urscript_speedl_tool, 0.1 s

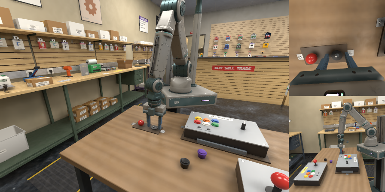R 44 367 609, 0 100 -1, 88 0 -47, 52. Base. Camera 391, -1 31 95, 100 2 0

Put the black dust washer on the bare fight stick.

speedl(in_tool([0.003, 0.007, -0.007, 0.00, 0.00, 0.00]), a=5)
rq_move(179)
set_base([0.000, 0.000, 0.00])
